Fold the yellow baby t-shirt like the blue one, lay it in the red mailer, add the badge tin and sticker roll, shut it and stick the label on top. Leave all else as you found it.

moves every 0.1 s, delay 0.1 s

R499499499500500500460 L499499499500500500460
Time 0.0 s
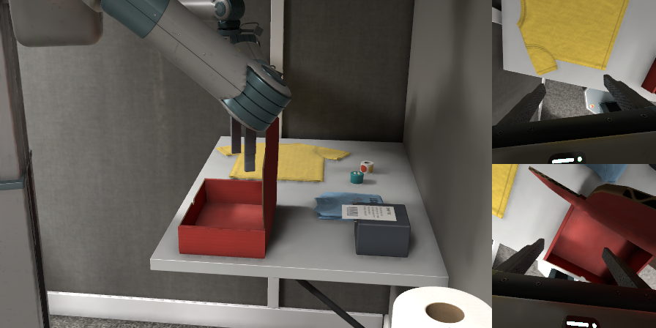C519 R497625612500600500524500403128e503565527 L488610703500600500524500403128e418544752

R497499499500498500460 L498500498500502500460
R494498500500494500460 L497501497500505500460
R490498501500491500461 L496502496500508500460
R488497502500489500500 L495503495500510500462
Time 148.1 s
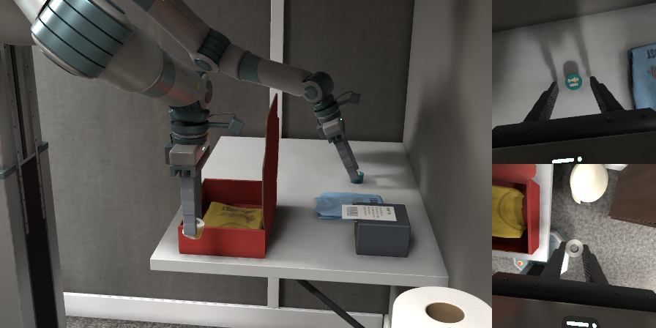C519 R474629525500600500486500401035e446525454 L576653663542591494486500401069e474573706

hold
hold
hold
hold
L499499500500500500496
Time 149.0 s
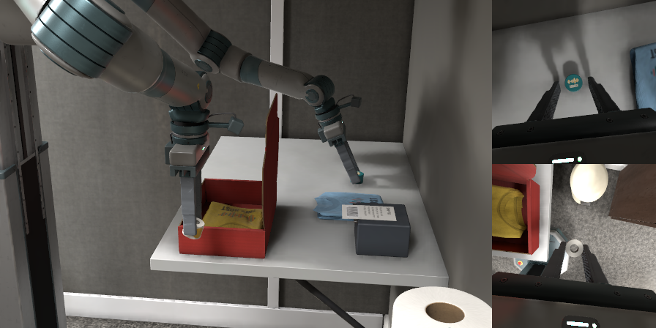C519 R474629525500600500486500401035e446525454 L577655663542591494486500401061e474573705

hold
L499499501500500500496
L499499500
L499499500500500500496
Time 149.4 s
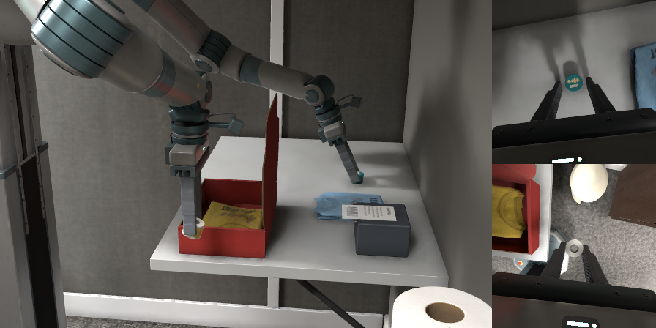C519 R474629525500600500486500401035e446525454 L576655663542591494486500401053e474573705

hold
L499499500500500499496
hold
L499499500500500500496
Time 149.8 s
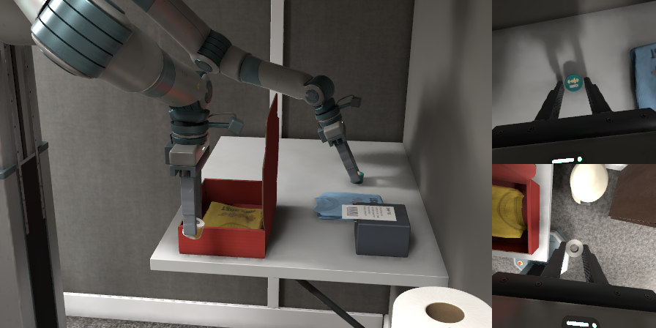C519 R474629525500600500486500401035e446525454 L577655663542590494486500401045e474573705

hold
L499499500500500500496
hold
L499499501500500500496
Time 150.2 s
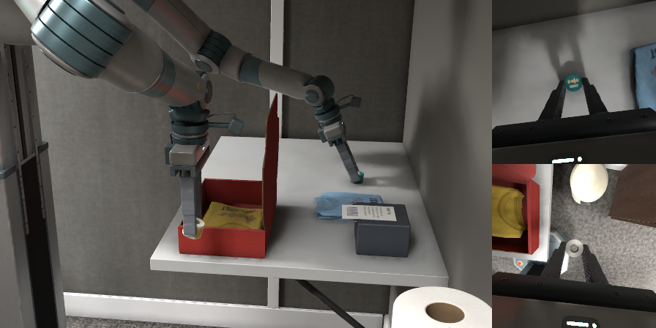C519 R474629525500600500486500401035e446525454 L577655663542591494486500401037e474573704

hold
hold
hold
L498494500500500500496
L496489500
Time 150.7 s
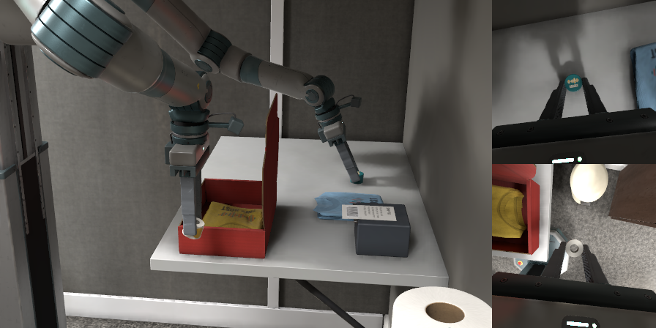C519 R474629525500600500486500401035e446525454 L577655663542591494486500401036e474573705

L494485500e500495509
L493484501
L492483501
L491483501499500500500
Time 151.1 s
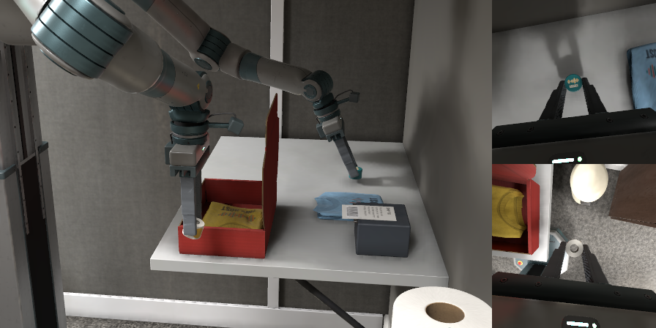C519 R474629525500600500486500401035e446525454 L575651663542591495486501401036e474572708

L489483501
L488484501
L486485501
L484486501
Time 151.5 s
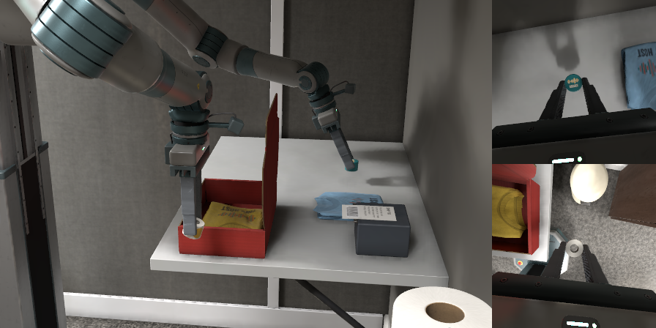C519 R474629525500600500486500401035e446525454 L572646664542591494486500401036e472571712

L479487501
L475488503
L468489502
L463489502
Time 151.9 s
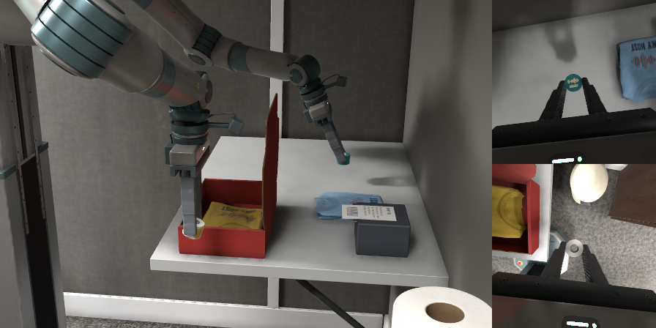C519 R474629525500600500486500401035e446525454 L564641664542591494486500401036e466570719

L456490502
L452490502
L448490501e474495525
L445490501
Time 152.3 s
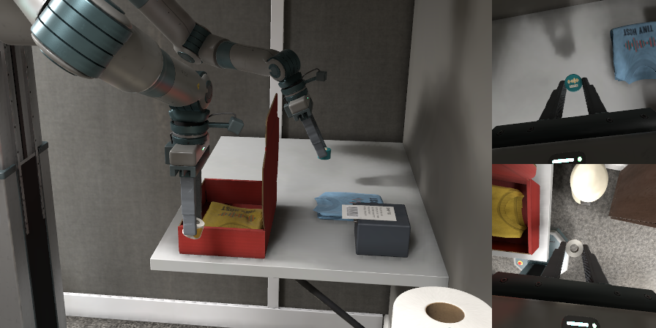C519 R474629525500600500486500401035e446525454 L549637665542590494486500401036e456570728

L444491501
L444493500
L446493498
L449494497
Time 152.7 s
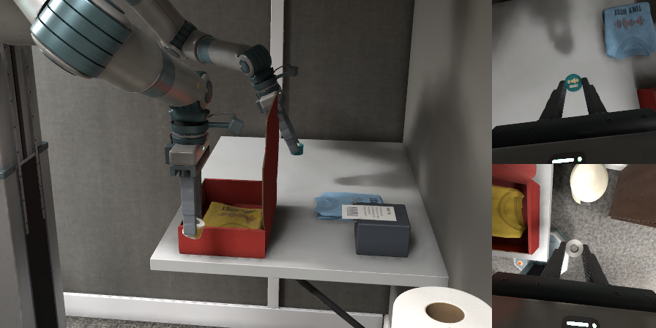C519 R474629525500600500486500401035e446525454 L532635665542590494486500401036e448568735

L455495496
L460496494
L468498492
L473499490
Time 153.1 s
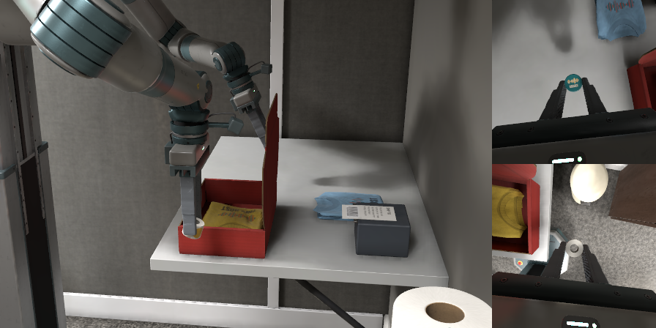C519 R474629525500600500486500401035e446525454 L515633664542590494486500401036e440567739

L478500486
L479499482
L480500478e500515486
L480500474e501517483
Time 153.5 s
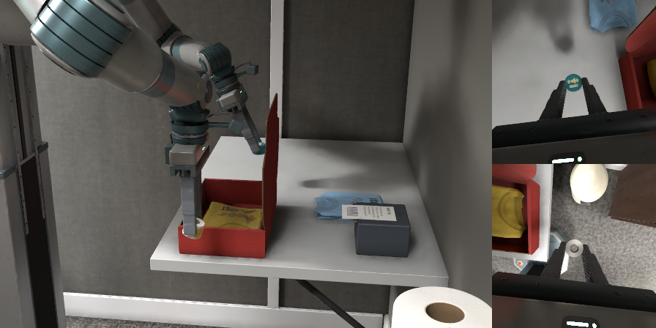C519 R474629525500600500486500401035e446525454 L507633659542591494486500401036e437570738

L481500471
L482500468
L483500467
L483500466
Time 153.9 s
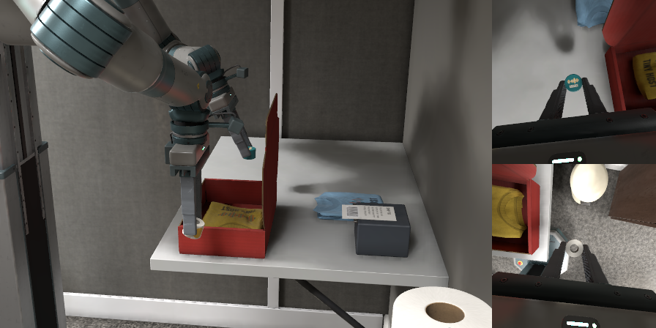C519 R474629525500600500486500401035e446525454 L500633649542590494486500401036e437577731

L485500465
L486501464
L488501464
L488501465e505519466
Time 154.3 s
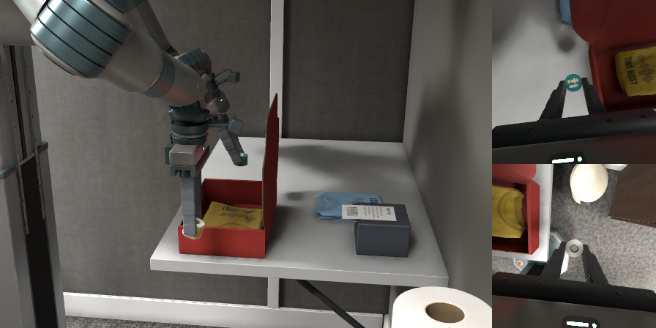C519 R474629525500600500486500401035e446525454 L495633637542591494486500401036e437586720

L490500466e506517467
L491501468e505515467
L492501469e504514468
L493501471e503512470
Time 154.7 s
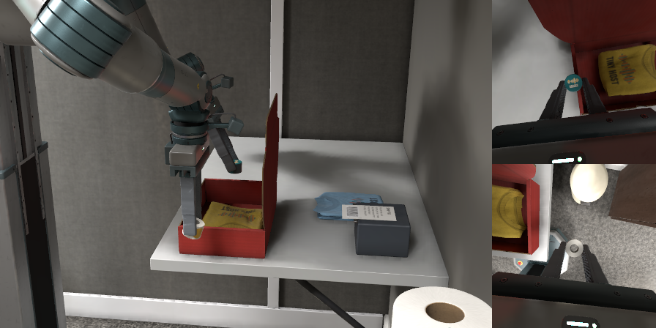C519 R474629525500600500486500401035e446525454 L492634625542591494486500401036e438592708

L494501473e503510472
L495501476e503509475
L496501484e502506483
hold
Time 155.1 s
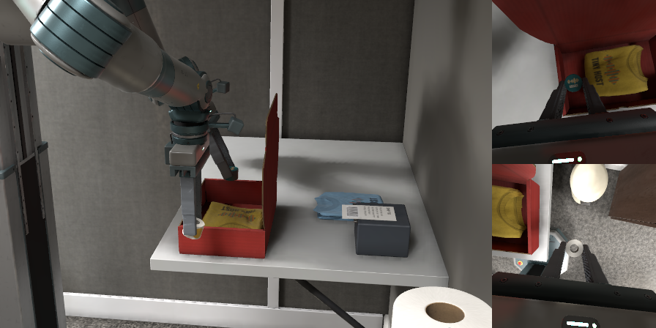C519 R474629525500600500486500401035e446525454 L490635615542591494486500401036e439596698

hold
hold
hold
hold
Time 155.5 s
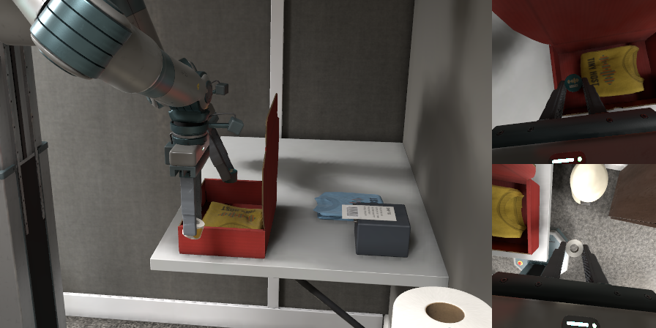C519 R474629525500600500486500401035e446525454 L489635613542591494486500401036e439597696

L499504501
L499510501
L499516501
L499520501
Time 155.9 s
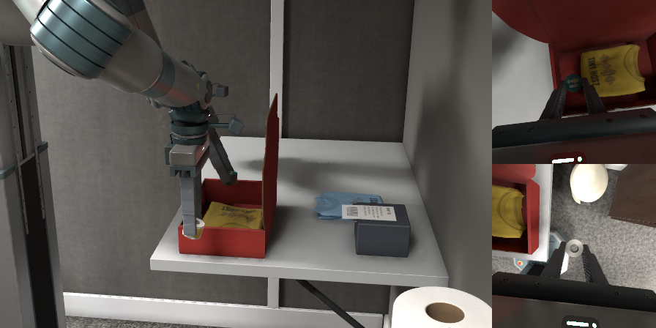C519 R474629525500600500486500401035e446525454 L489637613542591494486500401036e438597696

L499522501
L499524502
L500523502
L500522502e498500502
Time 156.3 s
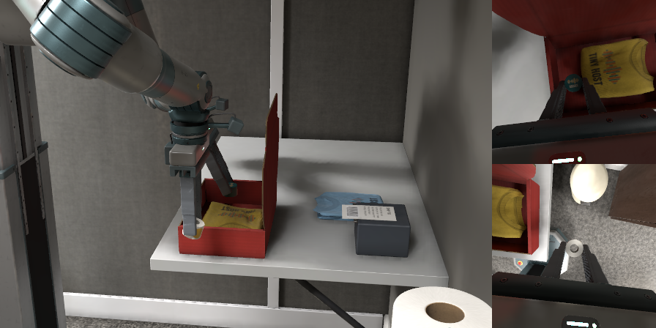C519 R474629525500600500486500401035e446525454 L489645613542591494486500401036e436598697

L499519501e499499501
L499516501
L499510501
hold
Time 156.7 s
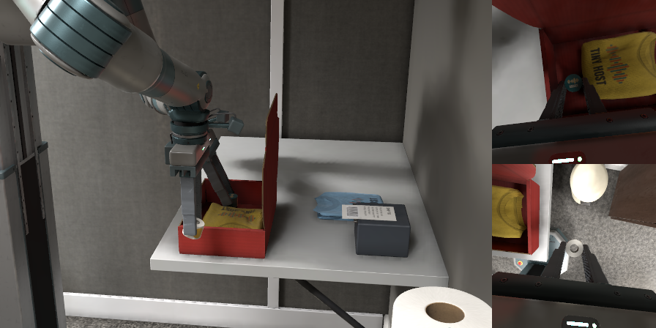C519 R474629525500600500486500401035e446525454 L489652613542591494486500401036e434597698

hold
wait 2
L499501500
L499503500
L499505500
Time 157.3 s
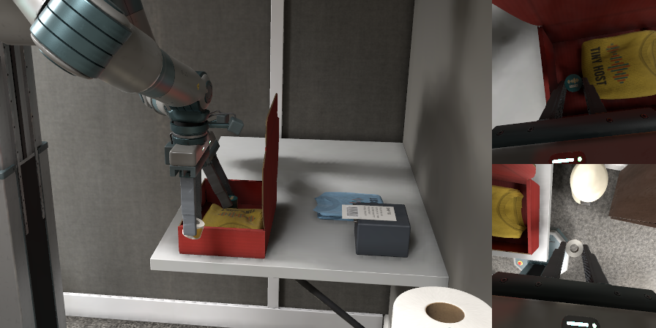C519 R474629525500600500486500401035e446525454 L489653613542591494486500401036e434597698

L499505501
L499504501
L499503501
L499499501
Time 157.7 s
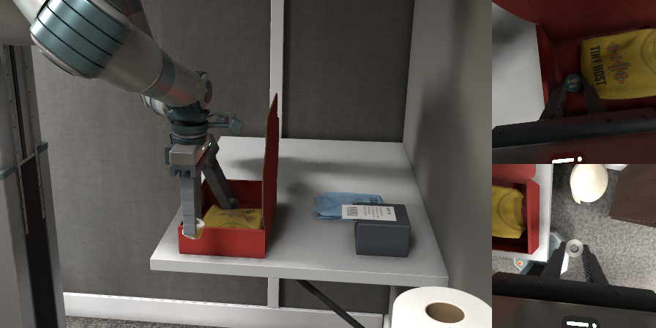C519 R474629525500600500486500401035e446525454 L489654613542590494486500401036e433598698

hold
hold
hold
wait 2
L499500501500500500510
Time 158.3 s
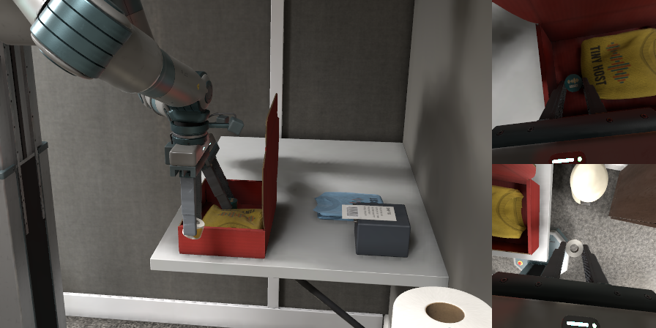C519 R474629525500600500486500401035e446525454 L489654613542591494486500401036e433598698

L500500501500500500508
hold
hold
hold
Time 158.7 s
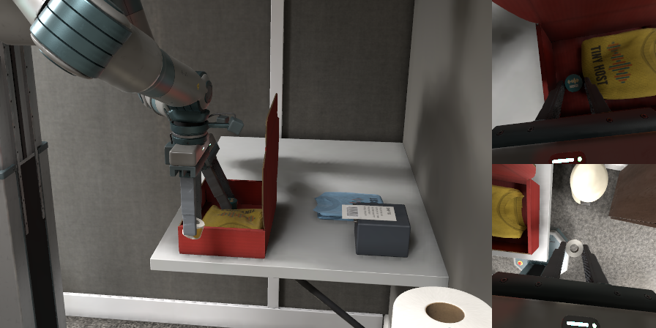C519 R474629525500600500486500401035e446525454 L489654613542591494486500401044e433598698

hold
L499497501
L498493501501501500500
L497487501501502500500
L497483501502503501500
L497481501502503501500
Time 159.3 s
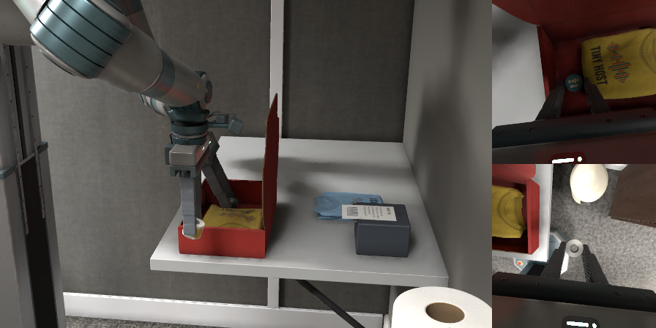C519 R474629525500600500486500401035e446525454 L489652613542591494485500401044e434598698

L498480501502504501500
L497478501502504501500
L498477502502504501500
L498477502502504502500
